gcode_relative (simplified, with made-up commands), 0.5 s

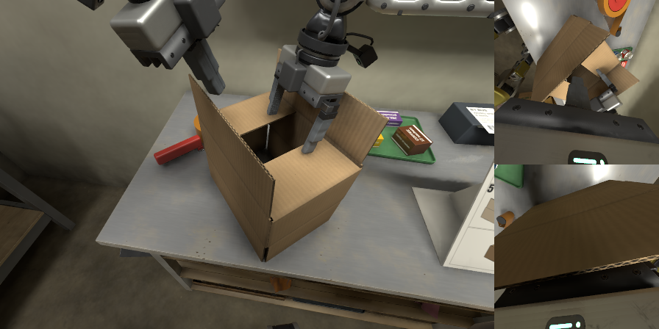R 423 -121 1024, -7 19 -98, -94 -35 0, 108. L 401 6 1128, 14 -32 -94, 79 -54 31, 0. Base. Head -6 50. Camera 116 -8 1291, 64 -7 -77, -11 -99 0

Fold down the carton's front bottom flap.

T2 G91 G1 X-19.6 Y20.4 Z-14.5 A-1.8 B-6.1 C-13.0 S0.0
